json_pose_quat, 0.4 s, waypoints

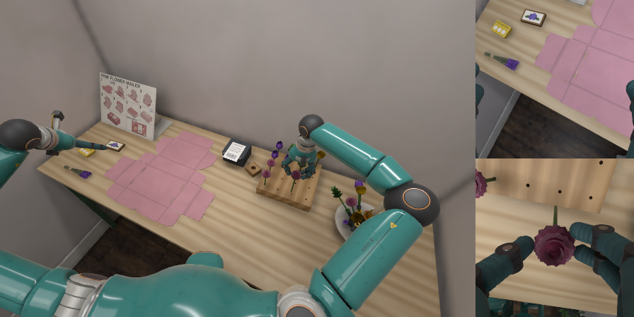R 505 -281 235, 2 -1 -100, -9 -100 1, 33, tips 0 -27 145, 12 21 147, -12 25 147. L 456 465 386, 60 23 -77, 8 -97 -23, 126, tips 0 75 145, 12 -74 147, -12 -74 147. Base. Camera 6 -117 898, 64 7 -76, 9 -100 -2
{"right": {"position": [0.505, -0.281, 0.235], "rotation": [0.004, 0.999, -0.045, 0.009], "gripper": 0.033, "thumb": [0.000, -0.027, 0.145], "index": [0.012, 0.021, 0.147], "middle": [-0.012, 0.025, 0.147]}, "left": {"position": [0.456, 0.465, 0.386], "rotation": [0.122, -0.940, 0.001, -0.320], "gripper": 0.126, "thumb": [0.000, 0.075, 0.145], "index": [0.012, -0.074, 0.147], "middle": [-0.012, -0.074, 0.147]}, "base": [0.000, 0.000, 0.000]}

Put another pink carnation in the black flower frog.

{"right": {"position": [0.361, -0.345, 0.241], "rotation": [0.017, 0.978, -0.194, 0.081], "gripper": 0.018, "thumb": [0.000, -0.025, 0.145], "index": [0.012, 0.020, 0.147], "middle": [-0.012, 0.023, 0.146]}, "left": {"rotation": [0.123, -0.940, 0.001, -0.319]}}
